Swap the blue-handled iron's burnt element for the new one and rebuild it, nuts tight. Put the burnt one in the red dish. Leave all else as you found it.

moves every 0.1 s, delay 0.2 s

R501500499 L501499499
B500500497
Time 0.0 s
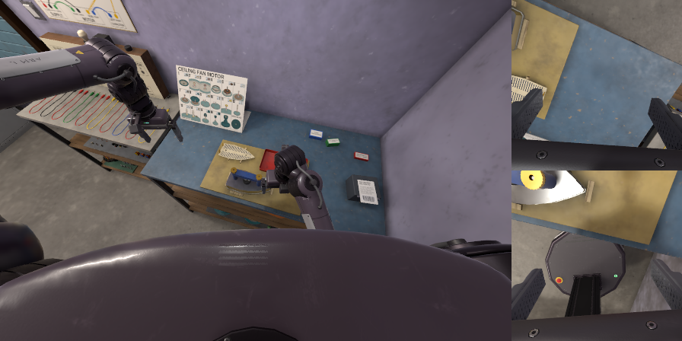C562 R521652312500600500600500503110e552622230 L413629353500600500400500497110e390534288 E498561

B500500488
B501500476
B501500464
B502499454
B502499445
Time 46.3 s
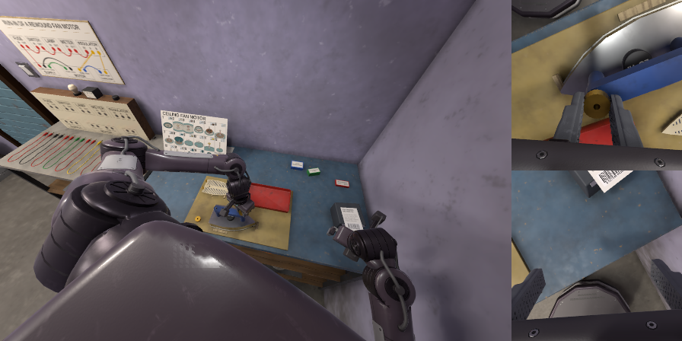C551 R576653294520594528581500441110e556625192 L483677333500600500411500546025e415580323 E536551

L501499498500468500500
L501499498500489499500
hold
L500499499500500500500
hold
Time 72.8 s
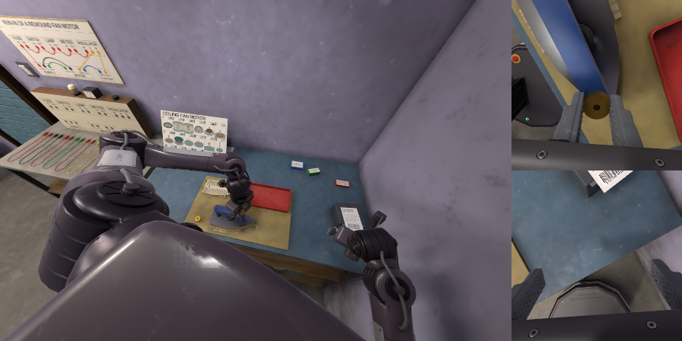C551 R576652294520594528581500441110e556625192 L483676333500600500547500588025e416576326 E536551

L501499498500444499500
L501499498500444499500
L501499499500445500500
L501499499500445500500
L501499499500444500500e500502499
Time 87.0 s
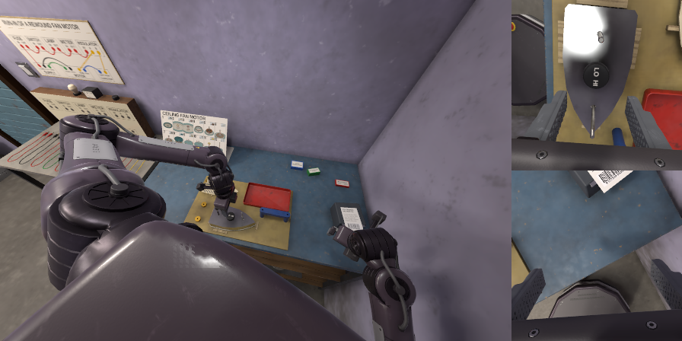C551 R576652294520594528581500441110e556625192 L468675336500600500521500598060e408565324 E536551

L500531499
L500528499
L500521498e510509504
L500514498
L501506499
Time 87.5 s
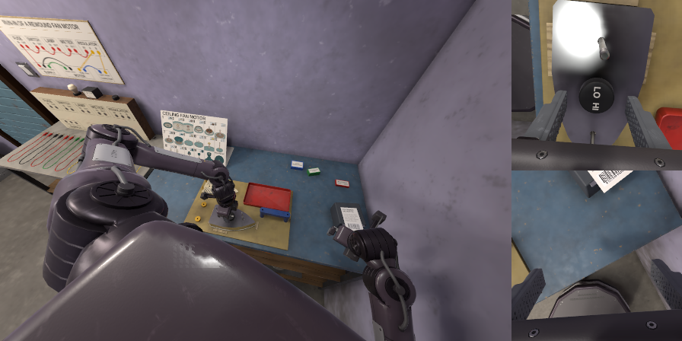C551 R576652294520594528581500441110e556624192 L468691336500600500521500598060e413572325 E536551

L500501499
hold
L500499499500500500460
L500499499500500500460
L501499499501500500460
hold
L500499498500500500460
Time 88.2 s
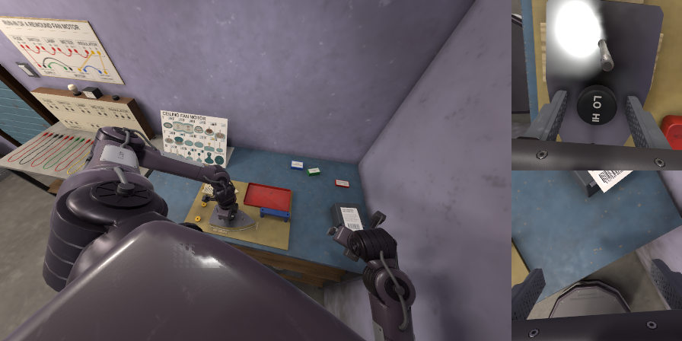C551 R576653294520594528581500441110e556625192 L468694336500600500521500598060e414573326 E536551

L500499498500500500460
L500499498500500500490
L500499499500500500490
L500499499500500500490
hold
hold
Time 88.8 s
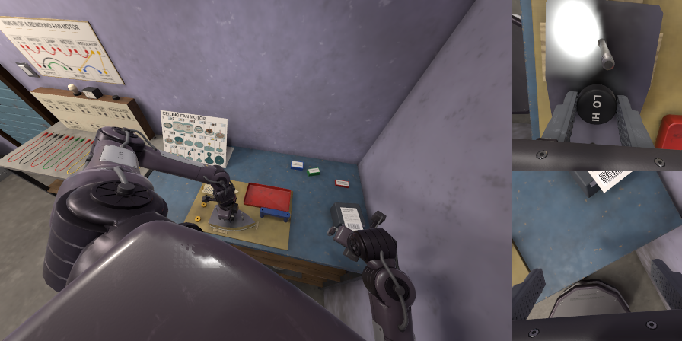C551 R575653294520594528581500441110e556625192 L468694336500600500521500598039e414573326 E536551

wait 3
L500488499
L500476499
L500470499
L500468498
L501466498
L500467498
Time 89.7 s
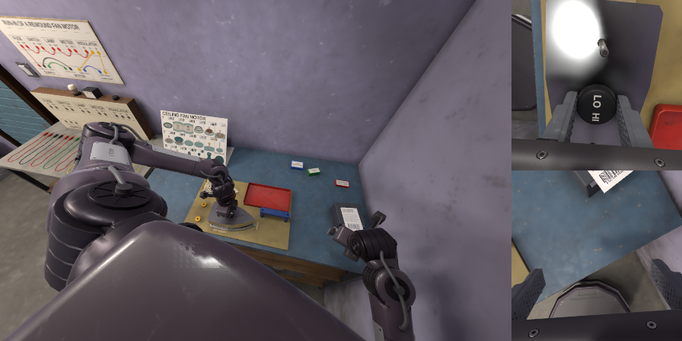C551 R576653294520594528581500441110e556625192 L468683336500600501521499598039e410567324 E536551

L500468499
L500469499
L500471499
L500477499
L500487499
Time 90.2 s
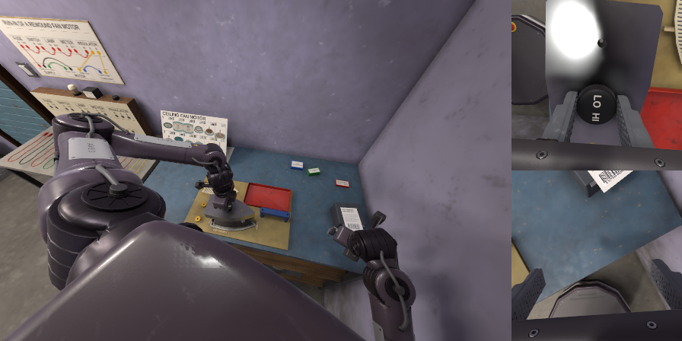C551 R576653294520594528581500441110e556625192 L468666336500600500521500598039e405560322 E536551

hold
hold
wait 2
L490497500
L478495502
L465496504
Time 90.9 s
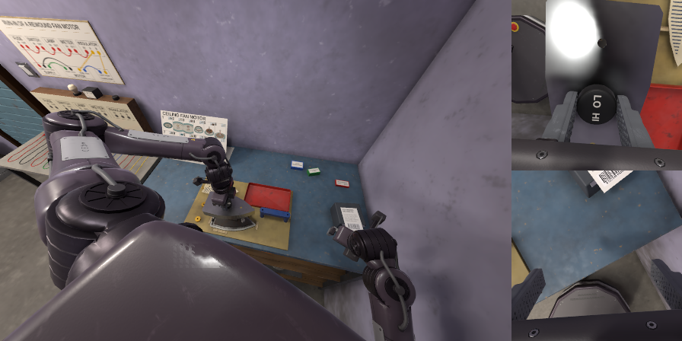C551 R576653294520594528581500441110e556625192 L467663336500600500521500598039e403558320 E536551

L455498506
L450499508
L449499508
L449498508e486484477
L449498508
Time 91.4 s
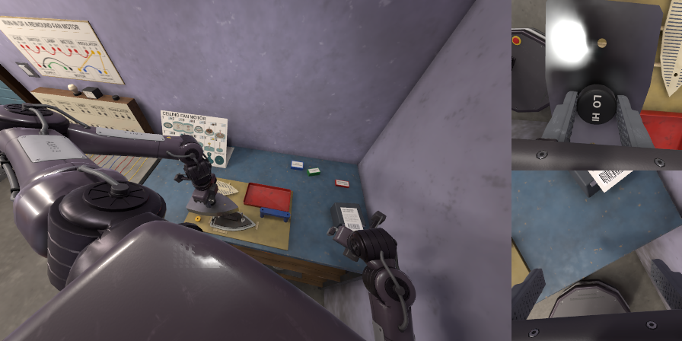C551 R576653294520594528581500441110e556625192 L445662340500600500521500598039e393547308 E536551

L450498508
L449499507
L449499508
L449499508
L449499508
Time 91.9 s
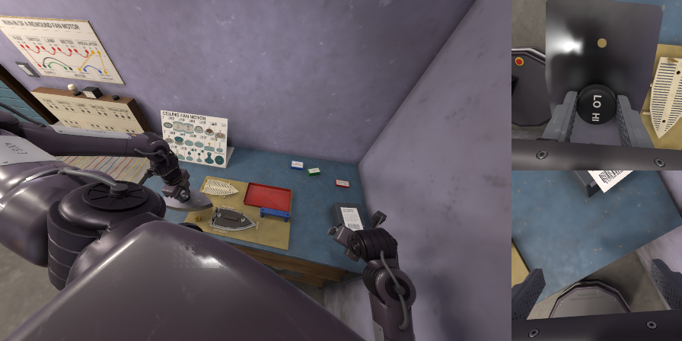C551 R576652294520594528581500441110e556625192 L417662345500600500521500598039e389539299 E536551

L450501508
L452509508
L456519506
L465530505
L475540504
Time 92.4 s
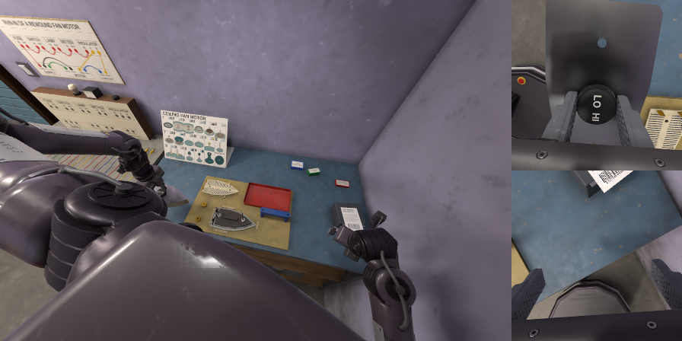C551 R576652294520594528581500441110e556625192 L389665350500600500521500598039e390540301 E536551

L487546502
L495548500
L500543498
L501535498
L501524498
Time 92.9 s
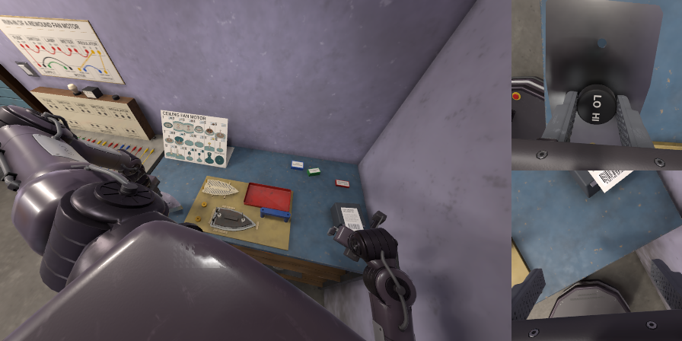C551 R576653294520594528581500441110e557625192 L380687352500600500521500598039e396553312 E536551

L501515498500500500521
L501507498
hold
hold
hold
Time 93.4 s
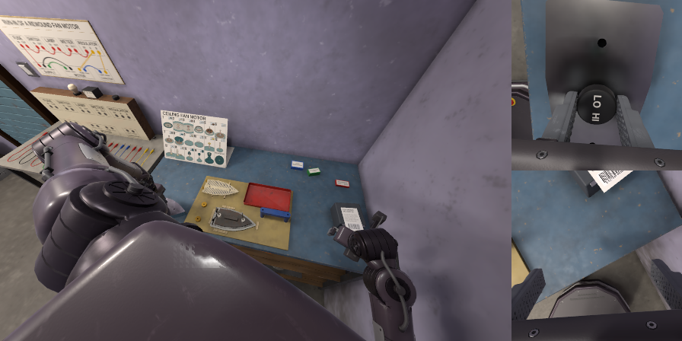C551 R576653294520594528581500441110e556625192 L380700352500600500521500598040e401564317 E536551

hold
hold
hold
L501486498
L504473498500500500476
L512463497
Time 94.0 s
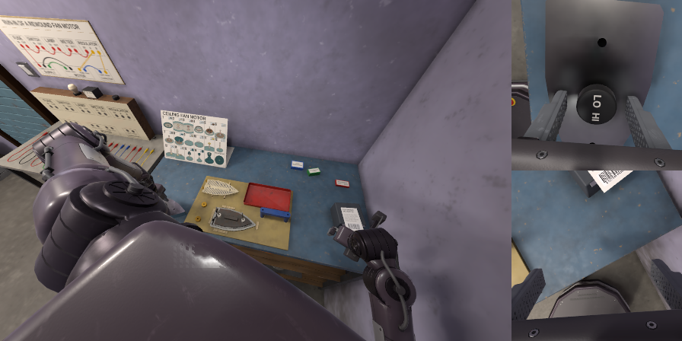C551 R576653294520594528581500441110e556625192 L380699352500600500521500598060e400562316 E536551

L522460494
L534465492
L544475490500500500500e490485485
L550484490e494494490
L552490490
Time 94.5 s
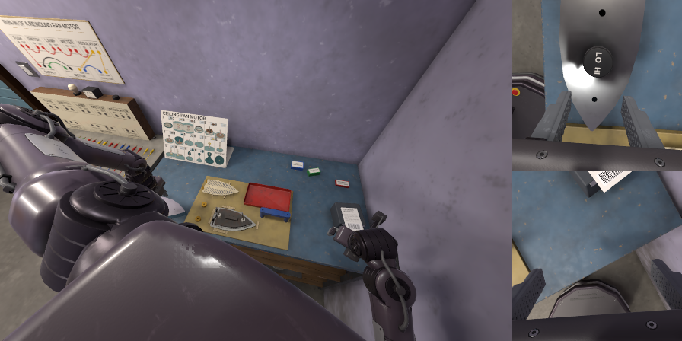C551 R576653294520594528581500441110e556625192 L392681350500600500521500598037e392547307 E536551

L552492490
L552491490
L552491489
L552491489
L552491489
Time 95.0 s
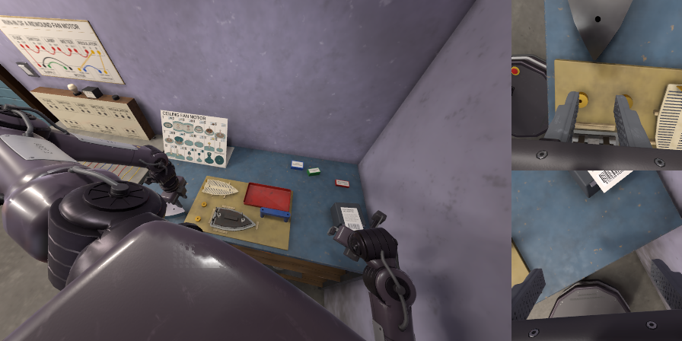C551 R576652294520594528581500441110e556625192 L420675345500600500521500598036e392547307 E536551

L552491489
L551491489
L551491489
L550492490
L546493491
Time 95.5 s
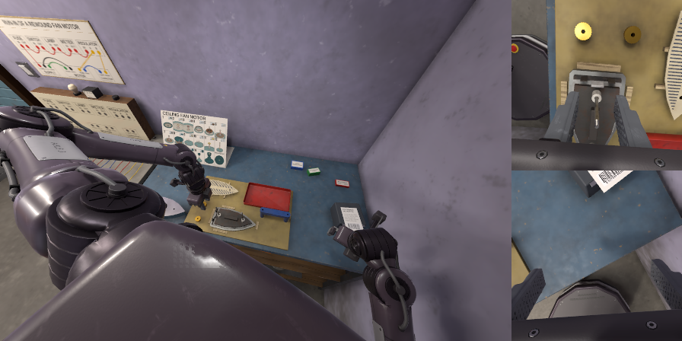C551 R576652294520594528581500441110e556625192 L448671340500600500521500598036e398554315 E536551

L532501493
L517509495
L506508497
L501502498
hold
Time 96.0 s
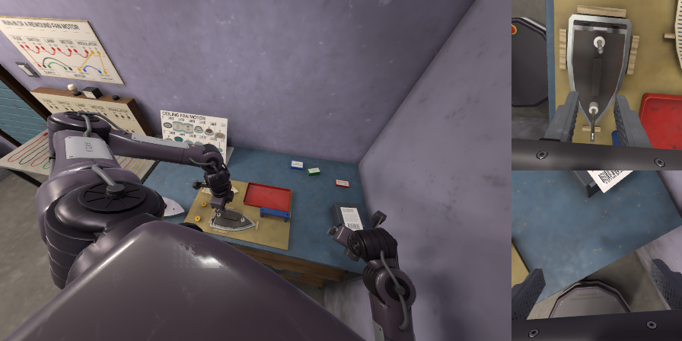C551 R575652294520594528581500441110e556625192 L466671336500600500521500598036e405561322 E536551

hold
L500509498e504501504
L500520499500499500500
L501526500
L500529498
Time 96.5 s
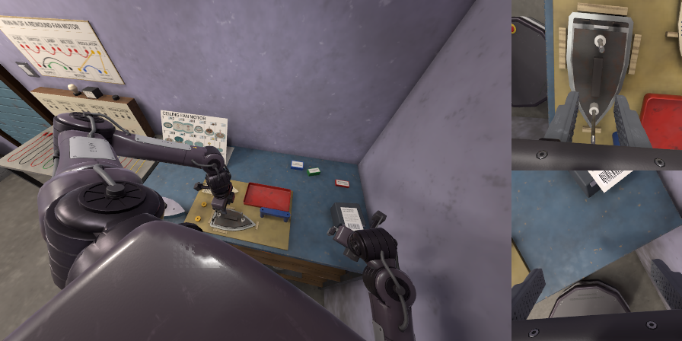C551 R576652294520594528581500441110e556625192 L466675336500600500521500598036e407562324 E536551

L500530498
L500529499
L500527499
L500525498
L500519498
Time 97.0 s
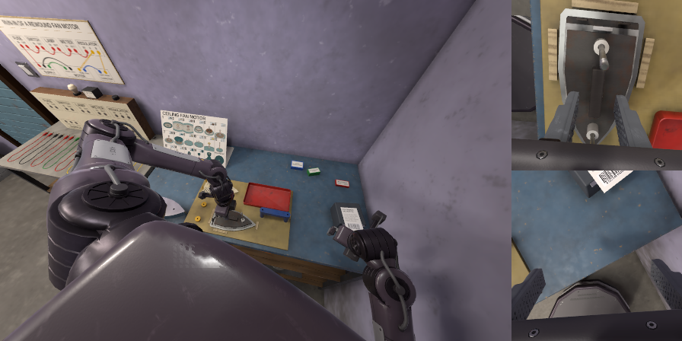C551 R576652294520594528581500441110e556625192 L466691336500600500520500598036e413570326 E536551

L500513499
L500506499
hold
hold
L501499499500500500464
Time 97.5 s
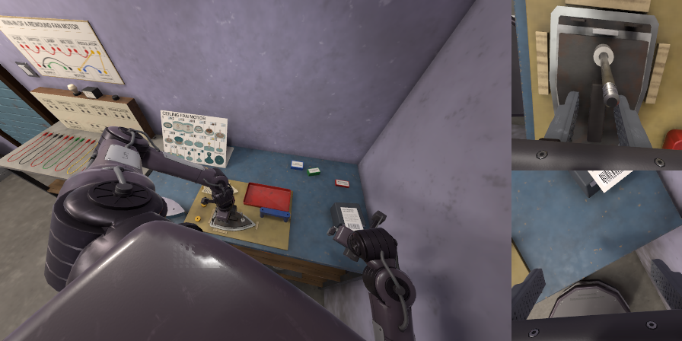C551 R575652294520594528581500441110e556625192 L466699336500600500520500598036e416574327 E536551

hold
hold
hold
L500499498
hold
hold
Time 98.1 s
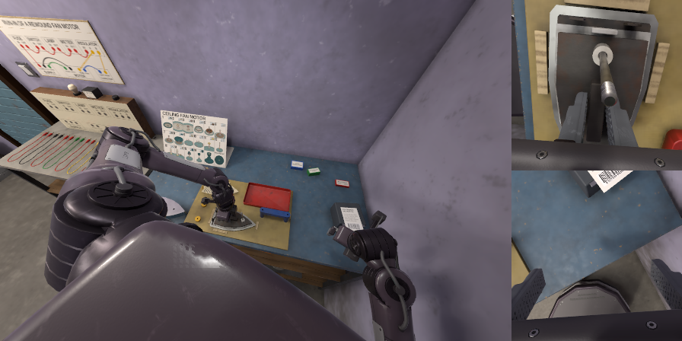C551 R576652294520594528581500441110e556625192 L466699336500600500520500598016e416574327 E536551

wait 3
L500488498
L500477499
L501469500
L501464499
L501464499
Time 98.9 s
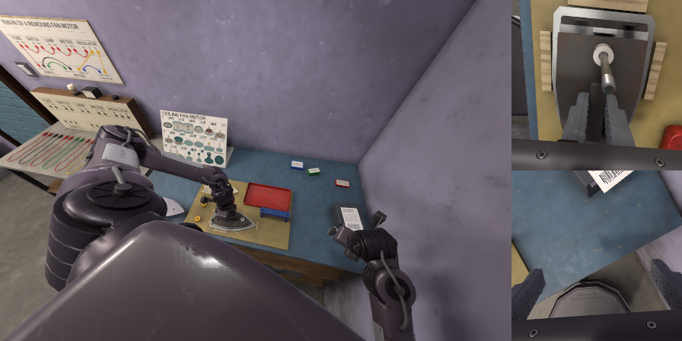C551 R575652294520594528581500441110e556625191 L466693336500600500520500598016e413570325 E536551

L501466500
L501467499
L501468499
L500472499
L500477498
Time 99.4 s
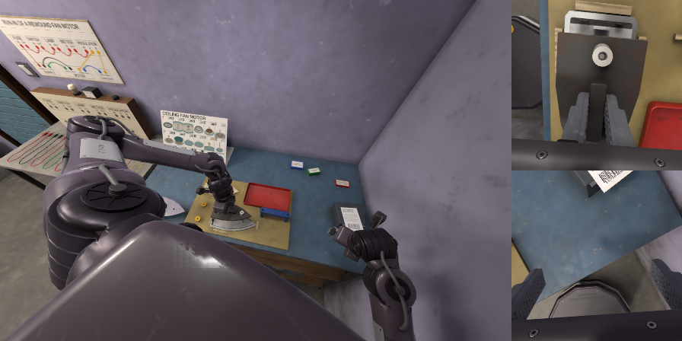C551 R576652294520594528581500441110e556625192 L466676336500600500520500598016e406562323 E536551

L501485498
hold
hold
hold
hold
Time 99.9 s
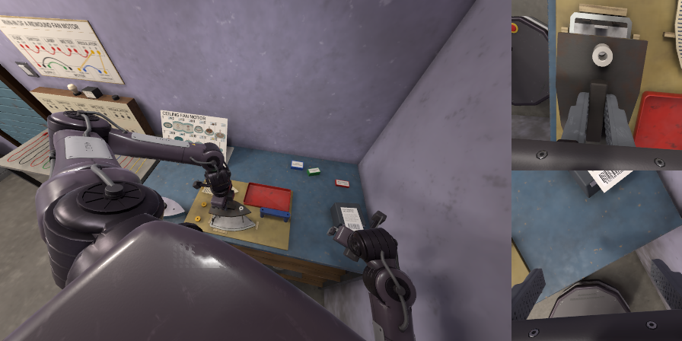C551 R576652294520594528581500441110e556625192 L466669336500600500520500598016e405560322 E536551

hold
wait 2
L504487497
L510479495
L525482491e513502511
L539490486e527511520
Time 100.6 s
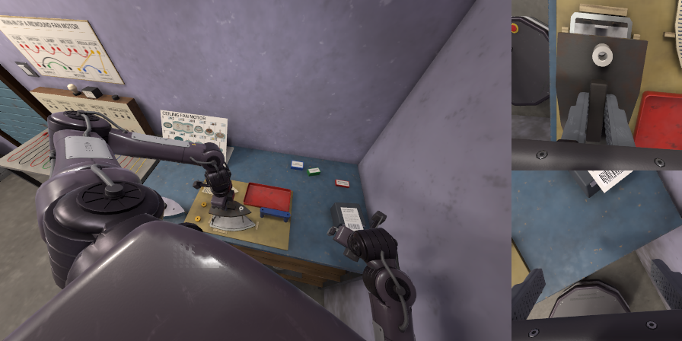C551 R576652294520594528581500441110e556625191 L467666335500600500520500598016e405559322 E536551

L547495485e535517523
L549497484e539517522
L548496485e543515520
L547497484
L546500483
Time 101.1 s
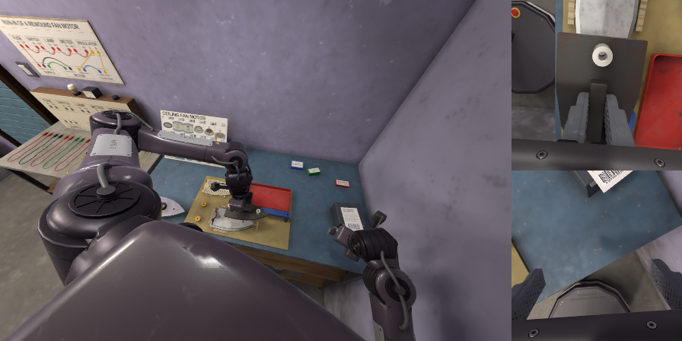C551 R576653294520594528581500441110e556625191 L489663329500600500520500598016e424568333 E536551

L546505483e549512511
L542515485e549509508
L537525488e543513502
L526534492e532518496
L515541494e520524491
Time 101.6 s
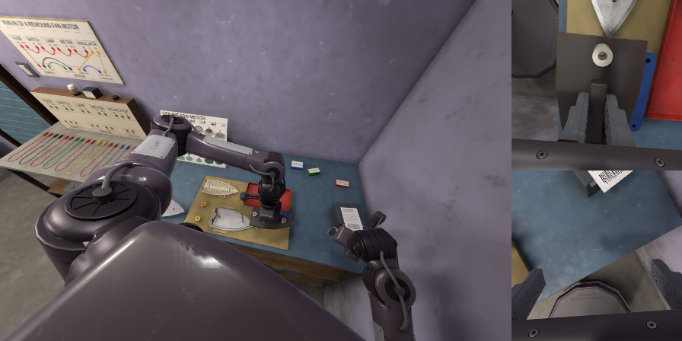C551 R575652294520594528581500441110e556624192 L513669321499600500520500598016e449575338 E536551

L505545496
L500544498
L498538499
L498530499
L499520500
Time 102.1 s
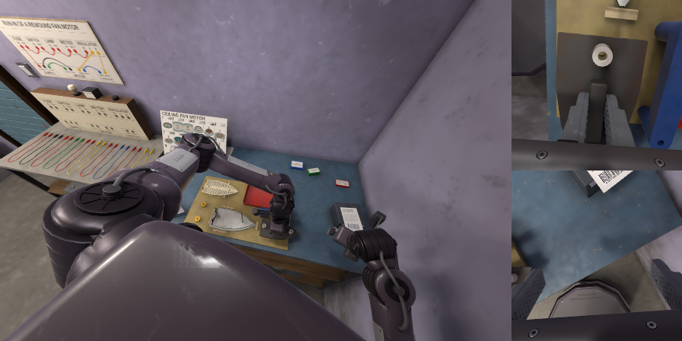C551 R575652294520594528581500441110e556625191 L520694319500600500520500598016e457588333 E536551

L500514500501500500520
L499506499
L499500498
hold
hold
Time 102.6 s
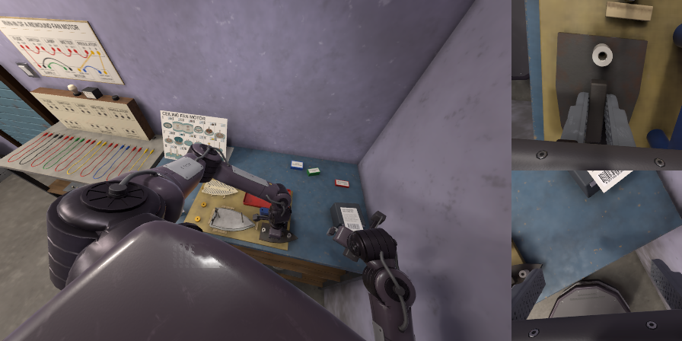C551 R575653294520594528581500441110e556625192 L520703320500600500520500598030e459591331 E536551

hold
hold
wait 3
L499499500
hold
hold
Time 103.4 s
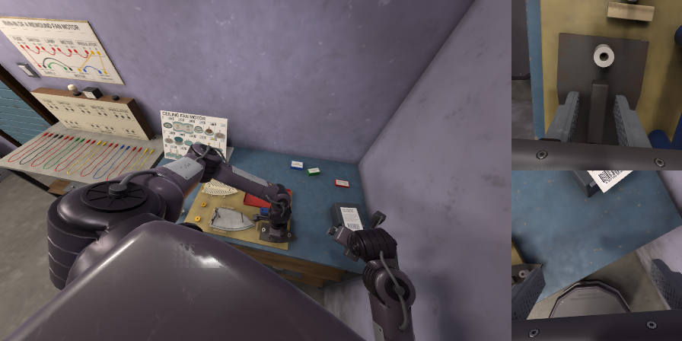C551 R575653294520594528581500441110e556625192 L519704320500600501520500598036e459591331 E536551

hold
L499488499
L499475499
L499463500e492482511
L498456499e491479512
L492453501e485478511
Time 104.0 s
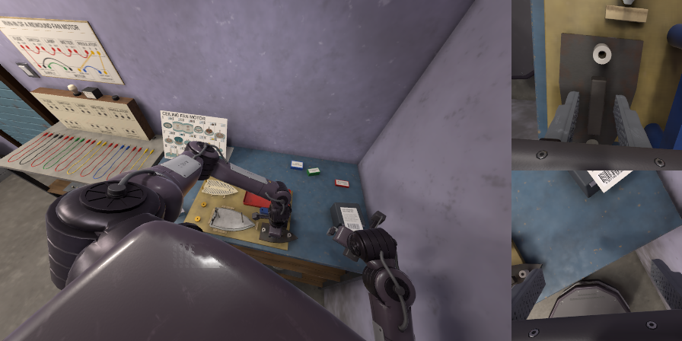C551 R575653294520594528581500441110e556625192 L519696320500600501520499598036e456587333 E536551

L484455503499500500540
L474461507499500500540
L464469510500500500540
L457481512500500500540
L453491512500500501540
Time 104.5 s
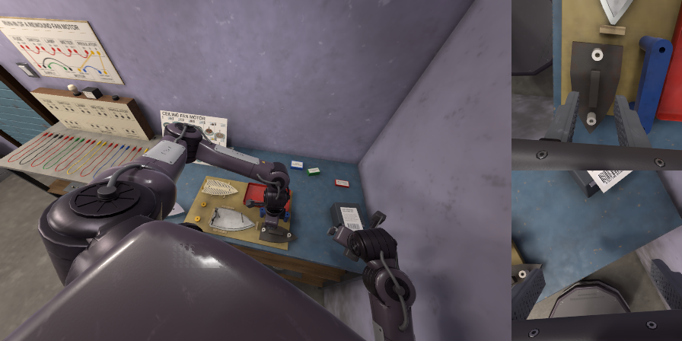C551 R575652294520594528581500441110e555625192 L510673323500600500520500598037e441575337 E536551

L452496513500500501540
L453499513500500500530
L453500513
L453499513
L454499513
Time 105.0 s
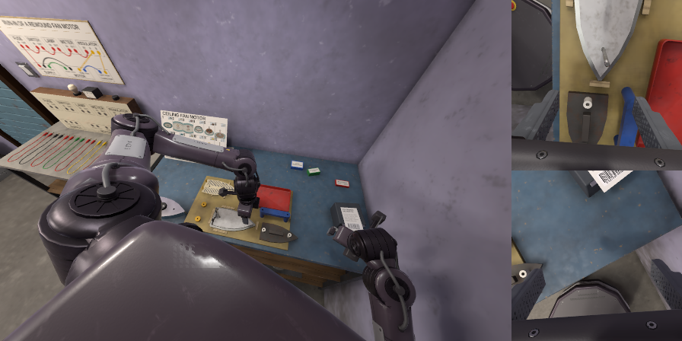C551 R575652294520594528581500441110e556625192 L485669330500600500520500598080e416566330 E536551

L459500511
L471504507
L484508503
L494505501
L499501500
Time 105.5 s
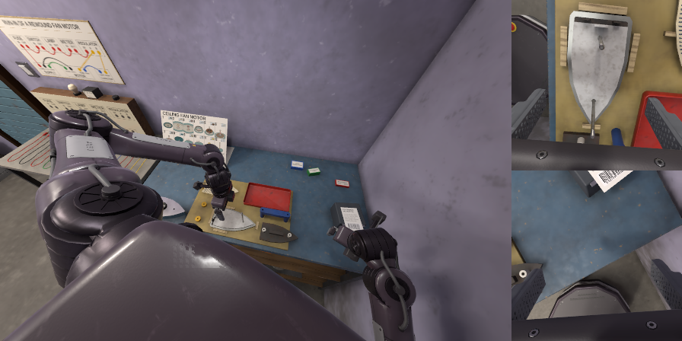C551 R576652294520594528581500441110e556625192 L465671336500600500520500598103e405560322 E536551

hold
hold
hold
hold
hold
L501499498
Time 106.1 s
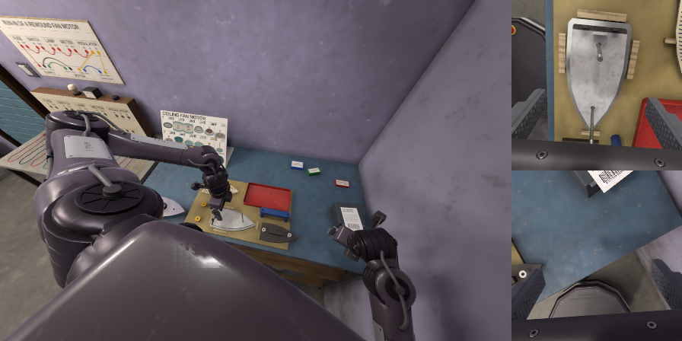C551 R576652294520594528581500441110e556625192 L464672337500600500520500598103e404559321 E536551

hold
hold
hold
L501511499
L501523499
L501530498
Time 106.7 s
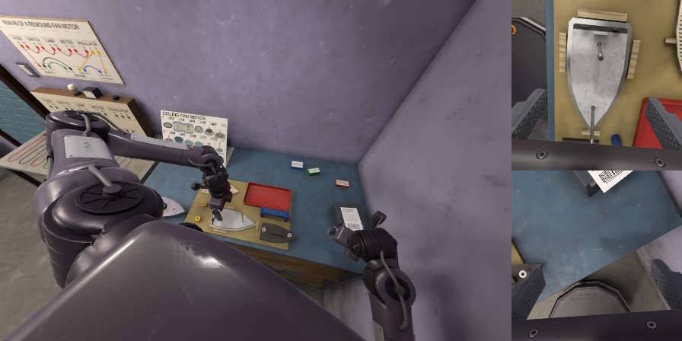C551 R576652294520594528581500441110e556625192 L464674337500600500520500598103e405560322 E536551

L501533498e515513510
L501534499
L501533500
L499533498
L500530498
